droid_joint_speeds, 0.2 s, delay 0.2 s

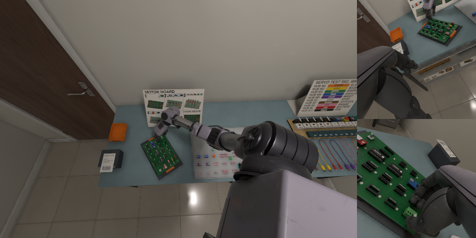R joints 9 21 74 60 -71 -77, 452 -331 61, 3 4 -100, 46 89 4, 23, tips 15 28 124, 22 67 125, 5 66 125, -12 42 58, -28 39 53. L joints 4 47 139 74 -100 -6, 346 280 370, -23 8 -97, -55 81 20, 96, tips 15 12 123, 26 -105 124, 5 -106 125, -16 -106 122, -40 -102 103. Torso joints 660. Base. Head -64 60. Camera 189 -60 936, 22 -45 -87, -90 -44 0

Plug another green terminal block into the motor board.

[-0.44, 0.36, 0.46, 0.39, -0.62, -0.77, 0.74, 0.000, 0.000, 0.000, 0.000, 0.000, 0.000, 0.000, 0.000, 0.000, 0.000, -0.001, 0.005, -0.002, 0.000, 0.009, 0.01, 0.00, -0.01, 0.00, -0.01, 0.00, 0.00, 0.000, 0.000, 0.000, 0.000, 0.000, 0.000, 0.000, 0.000, 0.000, 0.000, 0.000, 0.000, 0.000, 0.000, 0.000, 0.000, 0.000, 0.000, 0.00, 0.00, 0.00]
